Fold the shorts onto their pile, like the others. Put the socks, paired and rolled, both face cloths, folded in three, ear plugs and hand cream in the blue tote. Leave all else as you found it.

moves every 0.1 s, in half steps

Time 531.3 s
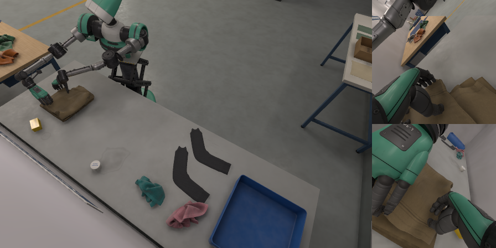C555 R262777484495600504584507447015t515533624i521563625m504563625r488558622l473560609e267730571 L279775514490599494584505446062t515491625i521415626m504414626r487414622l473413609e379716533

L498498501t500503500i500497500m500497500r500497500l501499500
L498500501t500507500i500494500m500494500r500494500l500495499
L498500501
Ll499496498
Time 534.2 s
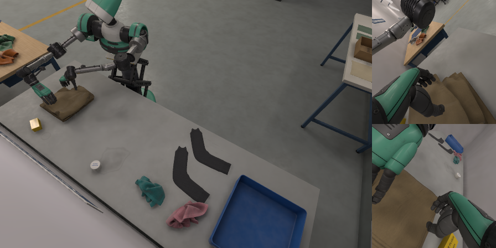C555 R281761473492600501584507447032t515524624i521570625m504570625r488571622l473573609e271725564 L302761510491600497584506447063t515491624i521413625m504415625r487415622l474416611e404708518

R564492464494500502500t500497500i500502500m500502500r500502500l500502500 L573494478507502499500t500496500i500504500m500505500r500505500l499499499e564496483
R563492466495500504500i500502500 L571496479507500499500t500496500i500505500m500504500l499497498
R563494466494500502500t500497500i500503500m500503500r500502500l500502500 L567496480506500498500t500496500i500504500m500505500r500505500l499500498
R557496468 L563496481506500498500t500496500i500504500l499498499
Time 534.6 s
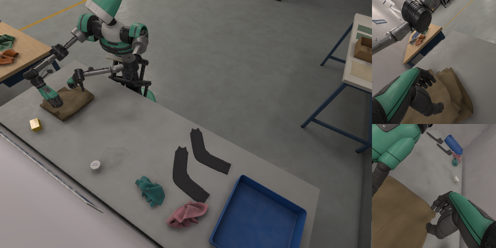C555 R294760465490599497584507447037t515521624i521573625m504573625r488573622l473575609e277725558 L317760505491600501584508447053t515487624i521417626m504421625r487421622l473418611e418708515

R548496473497500503500t500497500i500502500m500503500r500503500l500503500 L554498483506500498500t500496500i500505500m500505500r500505500l499493498
R539496478497500503500 L544498487t500496500i500505500
R528498484496500501500i500501500 L533498490503502497500t500496500i500505500
R516500491 L517498496t500496500i500502500l500501500
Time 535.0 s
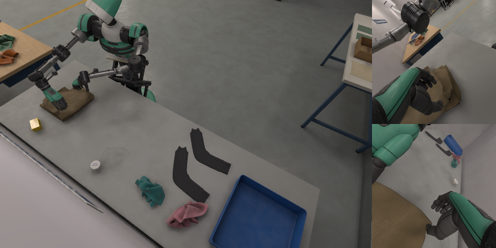C555 R302760460489599495584507447041t515518624i521575625m504575625r488576622l473578609e283724555 L326760503492600504584509446043t515482624i521424626m504425625r487424622l472410609e426710515

L504500499t500499500i500502500l500503500e503492500
Lt500496500i500503500m500501500l500508500
Lt500501500i500501500m500501500l500510500
Rt500502500i500498500m500497500r500497500l500498500 L498500501t500499500i500502500m500502500r500502500l500502500
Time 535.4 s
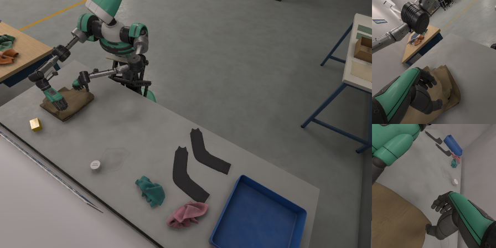C555 R302760460489599495584507447042t515518624i521575625m504575625r488576622l473578609e283724554 L326760502493600505584509446040t515480625i521426626m504426625r487425622l473420609e426709515

R498504501t501504500m500499500 L495506504t500497500i500503500m500501500l500503500
R494510502t500501500m500498500 L492514509t500498500m500502500r500502500l500503500
R491516502r500497500l500497500 L489520512t500498500m500501500r500503500l500508500
R490518501t500504500i500497500m500498500r500496500l500495500 L489522512t500493498i500504499m500503499r500505500l500508500
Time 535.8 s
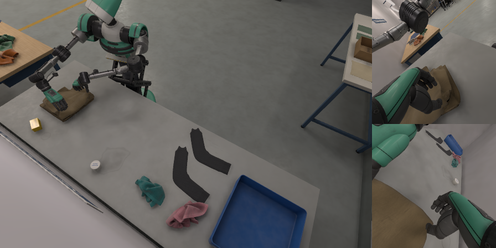C555 R301763461489599495584507447038t515520624i521573625m504573625r488572622l473574609e283725555 L325763504493600505584509446035t515478624i521429626m504427625r487428622l473425609e425710515

R490522501t500501500i500498500m500498500r500497500l500499500 L488524510t500496500i500503500m500504500l500503500
R491522502t500503500i500495500m500495500r500495500l500496500 L491526511t500497500i500502500m500501500r500505500l500505500
R493522501t500503500i500495500m500495500l500496500 L492526509t500502501m500500501r500502500l500502500
R494522500m500495500 L495522507t499500500i500501500m500502500r500502500l500504500
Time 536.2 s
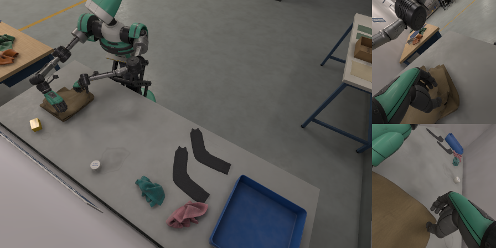C555 R299767461489599495584507447028t515524624i521567625m504568625r488566622l473569609e283726555 L323769506493600505584509446029t515475624i521431625m504429625r487433622l473430609e424713515

R499522498t500503500 L498520504t500496499i500503500m500502500r500503500l500504500
R500520497t500503500i500499500l500499500 L503522503t500498500i500502500m500502500r500501500l500502500
R503520497t500501500 L504522502t500499500r500503500l500503500
R503522497t500505499i500496499m500498499 L504520499t500495499i500503499m500502499r500503500l500503500
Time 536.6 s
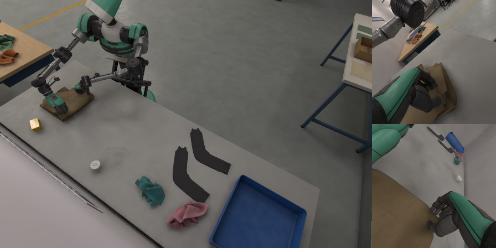C555 R299772460489599495584507447024t515527624i521566625m504566625r488566622l473568609e284728555 L323774507493600505584509446025t515473624i521434625m504432625r487436622l472434609e423715515

R503522497t500499500i500501500m500499500 L504518499t500501500i500501500m500501500r500501500l500501500
R505520496t500505499i500498499m500498499r500497500l499497500 L504516499t500495499i500503500m500501500r500502500l500502500e504502502
R503516497t501510498i500496499m500497499r500494500l499494500 L504512499t500501501i500500501m500501501r500497500l500498500e503498500
R503510497t501515496i500492498m500496499 L503508497t500498500i500501500m500501500r500502500l500502500
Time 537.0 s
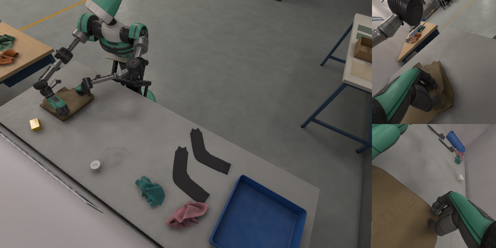C555 R300776460489599495584507447013t516534622i521562624m504563624r488562622l472564609e285729555 L324777506493600505584509446021t515470624i521436626m504433625r487436622l473434609e424716515

Rl500496500 Lt501492498i500505498m500503499r500503500l500503500
Rt500504499i500497500r500497500l500497500 Lt501489497i500507498m500504499r500504500l500504500
Rt499497501i500500501 Lt500494498i500503499m500503499
Rt499494502i500502501l500498500 Lt500500501i500499501m500501500
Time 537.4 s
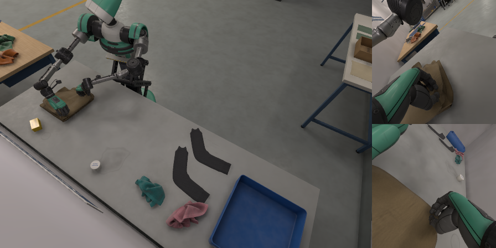C555 R300777459489599495584507447004t516540621i521558624m504561624r488558622l472560609e286729555 L324777506493600505584509446008t516462622i521441624m504436625r487440622l473438609e424717515

Rt499494502i500502501m500500501r500498499l500498500 Lt499504502r500501500l500501500
Rt500495502i500502501 Lt500504502i500498501
Rt500496502 Lr500502500l500502500
Rr500499500l500499500 Li500501500m500501500r500502500
Rm500499500r500498500 Li500501500
Rl500499500
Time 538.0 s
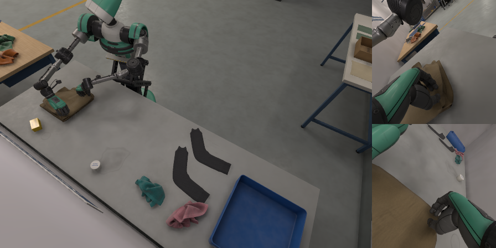C555 R300777460489599495584507447012t515533624i521560625m504560625r488556621l472558609e286729555 L324777506493600505584509446013t516466624i521440625m504437625r487442622l473441609e424717515

Lt499501500r500501500l500501500
R502500499l500499500 L503500500
R505502496r500499500 L506502500t499502500
R506502495 L507502499i500499500
R506500495 L509502498
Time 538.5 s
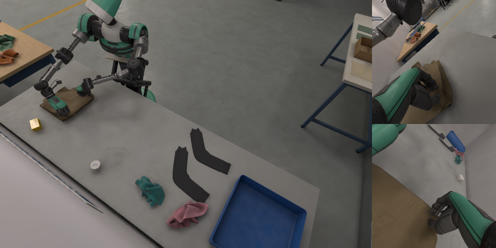C555 R301777459489599495584507447012t515533624i521560625m504560625r487555621l472557609e287729554 L325777506493600504584509446014t515467624i521440625m504437625r487442622l473441609e425717515

R506500495 L509502498
R506500495 L509500498
R507490496t500499500i500501500m500501500r500502500l500502500 L510488499t500501500i500499500r500499500l500498500
R507476499t500498500i500502500m500502500r500506500l500506500 L510474499t500503501i500498501m500499501r500495500l500494500
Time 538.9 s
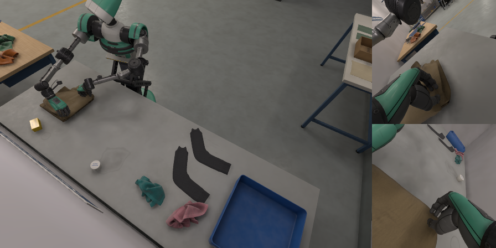C555 R302776458489599495584507447013t515532624i521560625m504560625r488555621l472557609e288728553 L327777506493600505584509446015t515468624i521439625m504437625r487442622l473441609e427717515

R508456504t500494500i500507500m500507500r500508500l500511500 L509456498t500506501i500494501m500496501r500492499l500492500
R506440508t500498500i500503500m500503500r500507500l500507500e484480500 L507440499t500503500i500497500m500498500l500493500
R506430508t500495500i500506500m500506500r500509500l500508500e484472500 L507430499t500505500i500495500m500496500r500493500l500493500
R505430506t500498500i500502500m500503500r500505500l500504500 L507430499t500501500i500499500m500499500r500498500l500498500
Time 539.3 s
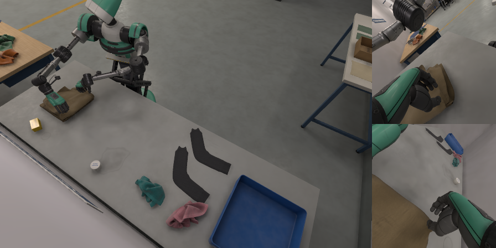C555 R303765458489599495584507447022t515528624i521565625m504565625r487565621l472567609e285724553 L328765505493600504584509446024t515472624i521434626m504434625r487434621l473432609e429711515

R505440506t500496500i500505500m500505500r500506500l500505500 L506440500t500504500i500496500m500496500r500496500l500496500
R504454505t500497500 L506454500e504474499
R501474502 L503472500
R501490502
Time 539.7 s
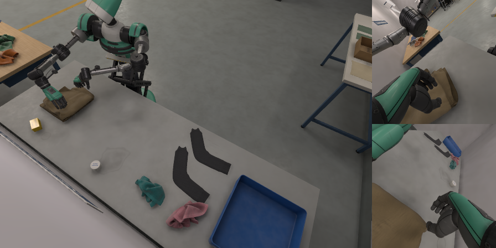C555 R304755459489599495584507447031t515524624i521570625m504570625r487571621l472572609e284720553 L330755505493600504584509446031t514476624i521430626m504430625r487430621l473428609e431706515

hold
hold
hold
R500500500 B500501500
B500504499
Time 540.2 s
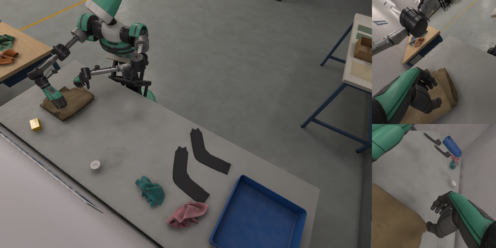C555 R304755459489599495584507447031t515524624i521570625m504570625r487571621l472572609e284720553 L330755505493600505584509446031t514476624i521430626m504430625r487430621l473428609e431706515

B500508497
B499512496
B499515496
B499518495
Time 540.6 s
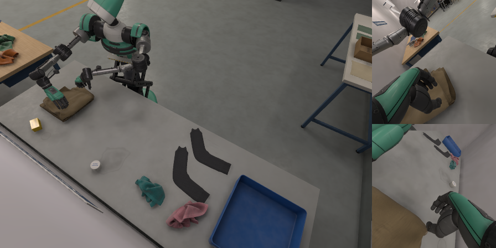C555 R307755459489599495584507446031t515524624i521570625m504570625r487571621l472572609e289720553 L333755505493600505583509446031t514476624i521430626m504430625r487430621l473428609e434706513

B499522494
B499525493
B499528492
B498532491
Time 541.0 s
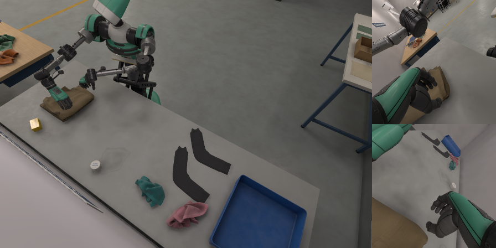C555 R314755458489599495583507444031t515524624i521570625m504570625r487571621l472572609e298720552 L341755503493600505582508444031t514476624i521430626m504430625r487430621l473428609e442706510

B498535490
B498537489
B499540489
B498544488
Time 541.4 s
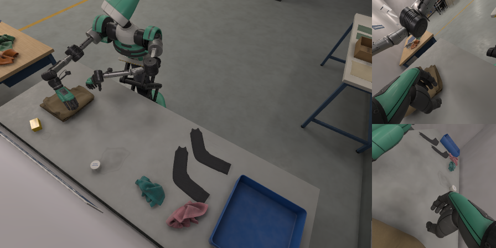C555 R325755457489599495581506441031t515524624i521570625m504570625r487571621l472572609e311720552 L353755501493600505580508441031t514476624i521430626m504430625r487430621l473428609e455706504

B498546487
B498549486
B498551485
B498553485
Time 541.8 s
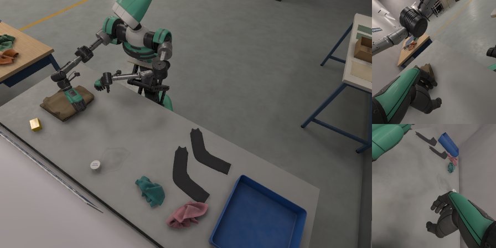C555 R339755454488599496578507438031t515524624i521570625m504570625r487571621l472572609e329720550 L369755498493600505578509438031t514476624i521430626m504430625r487430621l473428609e471706497

B498555485
B498558483
B498560483
B498562483
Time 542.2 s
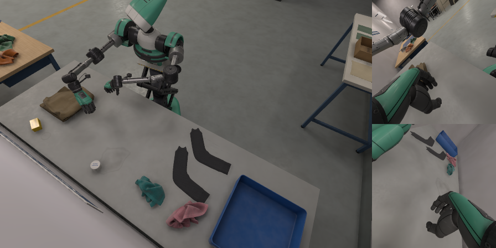C555 R356755451488599496575507434031t515524624i521570625m504570625r487571621l472572609e350720546 L388755492494600506575508434031t514476624i521430626m504430625r487430621l473428609e489706486

B497563482
B497564481
B498565481
B498567481
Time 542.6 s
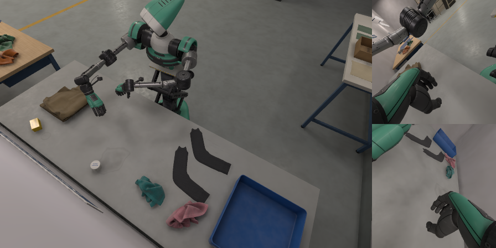C555 R374755446488599497571507430031t515524624i521570625m504570625r487571621l472572609e374720542 L408755486494600506571508430031t514476624i521430626m504430625r487430621l473428609e509706474

B497568481
B497569481
B498569481
B498569480
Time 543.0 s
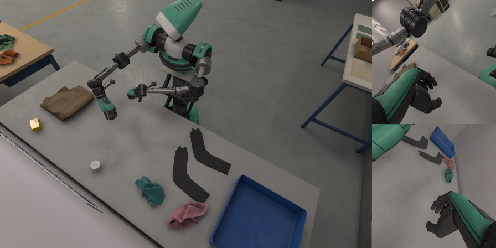C555 R393755440488599498567507426031t515524624i521570625m504570625r487571621l472572609e399720535 L430755477494600506567509426031t514476624i521430626m504430625r487430621l473428609e530706460

B497569480
B497570480
B498570480
B498569480
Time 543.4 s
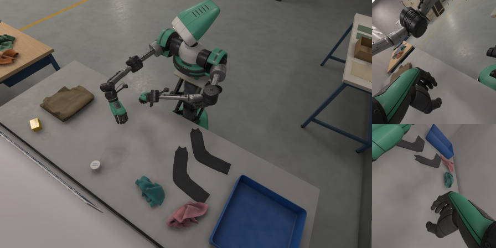C555 R412755432488599498563507422031t515524624i521570625m504570625r487571621l472572609e423720527 L451755468495600507562509422031t514476624i521430626m504430625r487430621l473428609e549706444

B497569481
B497568481
B498567481
B498566481
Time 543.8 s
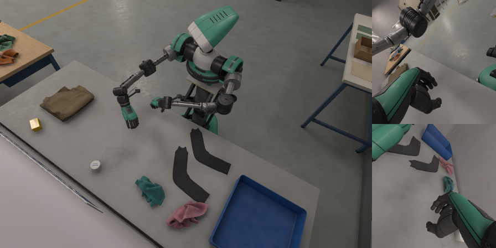C555 R430755424488599499558507419031t515524624i521570625m504570625r487571621l472572609e447720518 L471755457495600507558509419031t514476624i521430626m504430625r487430621l473428609e568706428

B498565481
B498564482
B498563483
B497561483
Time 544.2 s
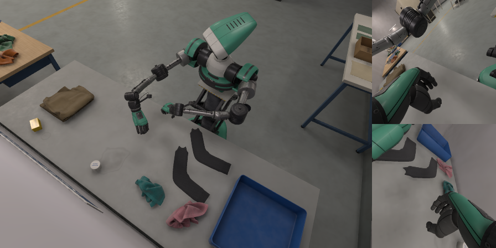C555 R447755414488599500553507416031t515524624i521570625m504570625r487571621l472572609e469720508 L489755445495600507553509416031t514476624i521430626m504430625r487430621l473428609e585706411

B497558483
B498556484
B498555484
B498553485
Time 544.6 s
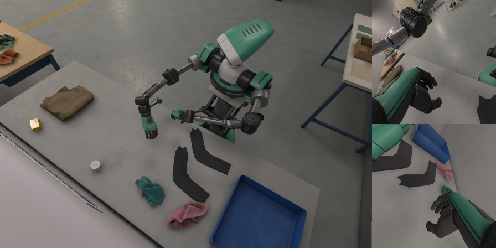C555 R461755406488599501549507413031t515524624i521570625m504570625r487571621l472572609e488720498 L505755435496600507549509413031t514476624i521430626m504430625r487430621l473428609e599706395

B498550486
B498547487
B498545487
B498542488
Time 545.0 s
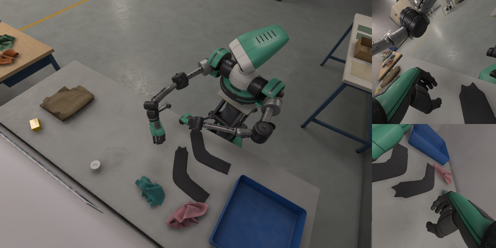C555 R473755398488599501546507411031t515524624i521570625m504570625r487571621l472572609e503720489 L518755425496600508545509411031t514476624i521430626m504430625r487430621l473428609e610706382

B498539489
B499536490
B499533490
B499530491
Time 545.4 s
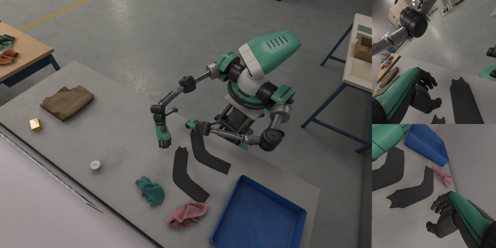C555 R481755391488599502543507410031t515524624i521570625m504570625r487571621l472572609e514720481 L527755417496600508542509410031t514476624i521430626m504430625r487430621l473428609e618706371

B498527492
B499524494
B499520495
B499517495
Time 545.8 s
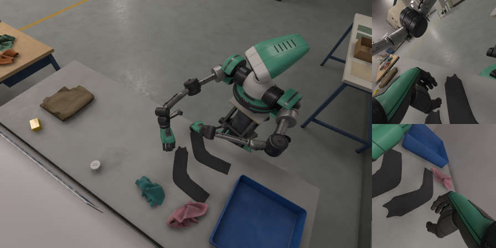C555 R487755387488599502541507409031t515524624i521570625m504570625r487571621l472572609e522720476 L534755411496600508541509409031t514476624i521430626m504430625r487430621l473428609e623706364

B499514496
B500510497
B500506498
hold
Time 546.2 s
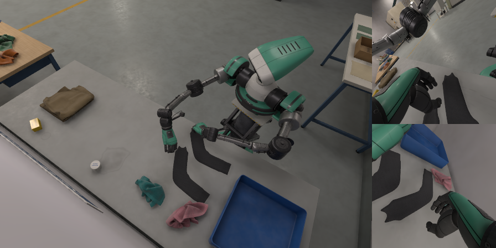C555 R489755385488599502540507409031t515524624i521570625m504570625r487571621l472572609e525720474 L536755409496600508540509409031t514476624i521430626m504430625r487430621l473428609e625706361

hold
hold
hold
hold
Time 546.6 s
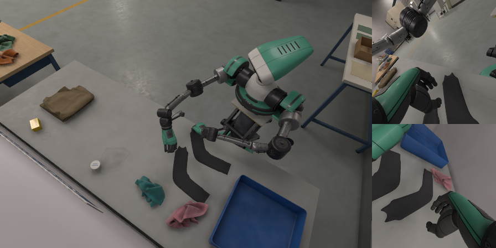C555 R489755385488599502540507409031t515524624i521570625m504570625r487571621l472572609e525720474 L536755409497600508540509409031t514476624i521430626m504430625r487430621l473428609e625706361

Rt500498500i500501500m500501500r500501500l500501500 L510500481500496500500t501501500i500499500m500499500r500498500l500498500
R501502502500502500500t500497500i500502500m500502500r500502500l500503500 L519500460498492501500t501503500i500498500m500498500r500497500l500497500
R503502500499504498500r500502500 L523500444497488500500i500498500m500498500
R504504499499504498500t500497500i500503500m500503500r500503500l500503500 L527500436497486500500i500498500m500498500r500498500l500498500
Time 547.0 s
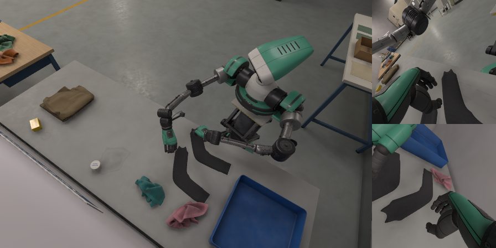C555 R489755385488599502539506408035t515522624i521572625m504572625r487572621l472575609e525721475 L539755402496600507544508411035t515478624i521428626m504428625r487427621l473425609e631706358

R504506499500504497500 L528502427497484500500t500502500i500498500m500498500r500498500l500498500e550494479
R503508500500506497500t500497500i500502500m500503500r500503500l500502500 L529504423497484500500t500502500i500498500m500498500r500498500l500498500e547492481
R504508499499506498500 L527502420497482500500t500502500i500498500m500498500r500498500l500498500e547496484
R506508500499506498500t500498500i500502500m500502500r500502500l500502500 L524502420497482500500t500502500i500498500m500498500r500498500l500498500e539498488
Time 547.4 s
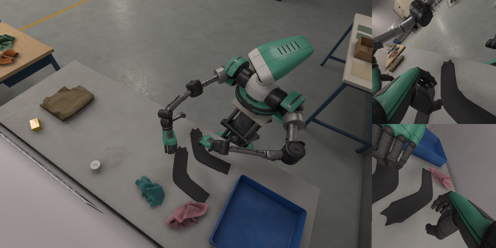C555 R490757385490599502535505407041t515519624i521574625m504575625r487576621l472577609e525723476 L545756385495600504555506417040t515480624i521426626m504426625r487425621l473423609e641705354

R506510500499508498500l500502500 L520504421497482500500t500503500i500498500m500498500r500498500l500498500
R506512500500508497500t500498500i500503500m500502500r500502500l500503500 L512506424496482498500i500498500m500498500l500498500
R506512500500508497500 L504506434496484498500t500503500i500498500m500498500r500498500l500498500
R507510499499508498500t500497500i500502500m500502500r500502500l500502500 L497506440497484500500i500498500m500498500r500498500l500498500
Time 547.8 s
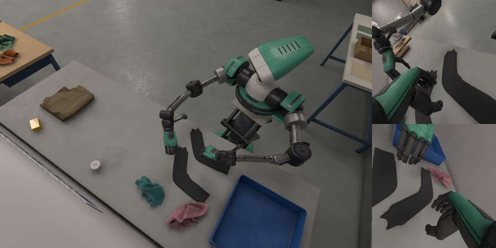C555 R492759385492600502530504405045t515517624i521577625m504577625r487578621l472580610e525725477 L548757369495600501566504425045t515483624i521423626m504423625r487423621l473421609e647706352

R510514502497508497500r500502500 L488510445496486501500t500502500i500498500m500498500r500498500l500498500
R513518502499508496500t500497500i500502500m500502500r500502500l500502500 L482514447496486501500t500502500i500498500m500498500r500498500l500498500
R517522501500510497500r500502500 L479520450496486501500t500502500i500498500m500498500r500498500l500498500e483502504
R520526502500514497500t500498500i500503500m500503500r500502500l500502500 L476526447496484501500t500502500i500498500m500498500r500498500l500498500e478502505
